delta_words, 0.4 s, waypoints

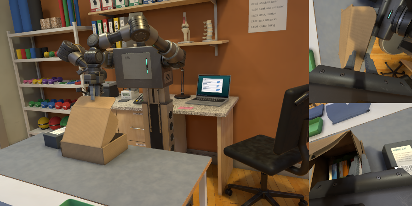R -442 378 1312, -37 64 -67, -86 3 51, 9. L -329 266 1284, -6 99 -12, 45 14 88, 26. Base. Camera 546, -2 24 97, 100 7 0

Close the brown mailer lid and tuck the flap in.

R up 1 tipaway 0 open 15 L right 1 up 2 tipaway 0 close 1 B500500500
